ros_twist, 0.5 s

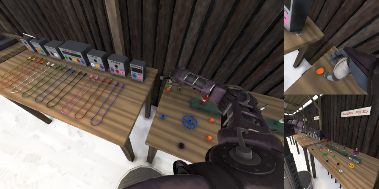R 562 -378 74, 1 -1 -100, 86 -50 1, 35, tips 12 15 104, 20 63 106, 5 63 105, -8 34 55, -18 33 50. Base. Camera 122 -28 638, 58 -20 -79, -33 -95 0

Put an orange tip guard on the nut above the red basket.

twist: {linear: {x: -0.001, y: 0.000, z: 0.000}, angular: {x: 0.00, y: 0.00, z: 0.00}}
gripper: {position: 0.035}
thumb: {thumb_x: 0.000, thumb_y: 0.000, thumb_z: 0.000}
index: {index_x: 0.000, index_y: 0.000, index_z: 0.000}
middle: {middle_x: 0.000, middle_y: 0.000, middle_z: 0.000}
ring: {ring_x: 0.000, ring_y: 0.000, ring_z: 0.000}
little: {little_x: 0.000, little_y: 0.000, little_z: 0.000}
cmd_vel: {linear: {x: 0.000, y: 0.000}, angular: {z: 0.000}}
